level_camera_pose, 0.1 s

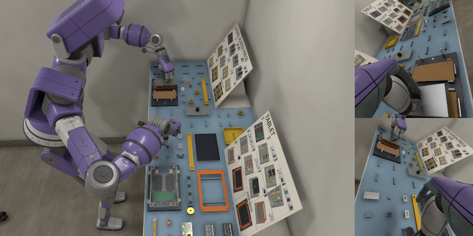R -31 990 797, -1 100 1, 47 0 88, 36, tips 15 11 112, 15 82 114, 6 43 74, -10 40 66. L -62 1048 1259, 0 100 1, -58 -1 82, 9, tips 15 -33 124, 23 -55 124, 6 -59 125, -10 -43 55. Base. Camera 1112, 0 74 68, 100 0 0
R492748449499600501547500588036t500500500i500500500m500500500r500500500 L484762565500600501442499582009t500500500i500500500m500500500r500500500 B500500500

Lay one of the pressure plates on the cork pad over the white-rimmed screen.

Ri499500499r500500499 L482763565499600500448500585000t500487496i499503499m500508496r500501501
